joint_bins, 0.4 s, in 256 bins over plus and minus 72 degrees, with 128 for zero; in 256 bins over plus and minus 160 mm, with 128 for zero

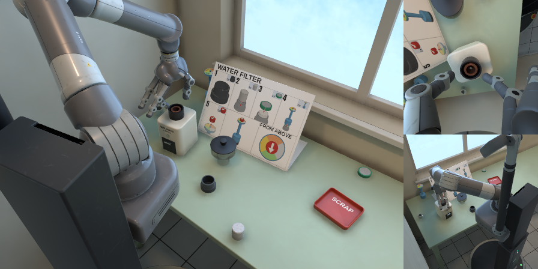R joints -66 54 -63 111 41 66 163, 541 166 227, 0 0 -100, -89 45 0, 61, tips 0 -48 176, 30 122 159, 0 36 177, -30 121 160. Torso joints 886. Base. Camera -315 -423 993, 64 36 -68, 46 -89 -4

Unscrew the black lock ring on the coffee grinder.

128 137 127 128 138 129 122 119 128 128 128 128 128 128 128 129 128 128 128 128 128 128 128 128
